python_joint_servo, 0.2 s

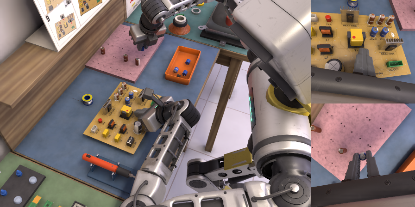R joints 109 67 -102 115 -104 96 -80, 435 -355 839, 23 -31 -92, -81 -58 0, 14. L joints 74 14 -90 122 25 -83 78, 402 -91 789, 67 -40 -63, -51 -86 0, 0. Torso joints 227. Base. Camera 292 487 1535, 7 -64 -76, -99 -14 3
right.servo_j([1.902, 1.170, -1.789, 2.007, -1.808, 1.672, -1.392])
right.gripper.move(0.014)
left.servo_j([1.298, 0.236, -1.577, 2.127, 0.439, -1.442, 1.364])
left.gripper.move(0.000)
torso.move(0.227)
base.move(0.000, 0.000, 0.000)

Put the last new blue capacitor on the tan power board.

right.servo_j([1.869, 0.958, -1.759, 1.943, -1.717, 1.793, -0.971])
right.gripper.move(0.000)
left.servo_j([1.293, 0.236, -1.583, 2.117, 0.450, -1.437, 1.359])
